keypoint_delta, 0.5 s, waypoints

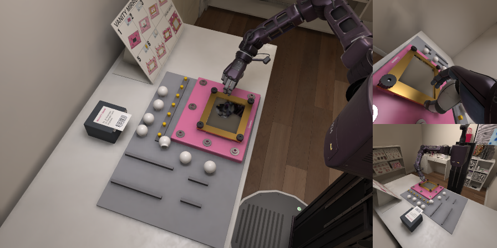R 207 854 766, -15 98 -16, -56 -21 -80, 36, tips 13 15 104, 20 63 105, 5 64 105, -8 33 55, -18 33 51. Base. Camera 943, 3 82 57, 100 -4 0

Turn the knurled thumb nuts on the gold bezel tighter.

R524499488497500512556503483t500500500i500500500m500500500r500500500l500500500 B500500500
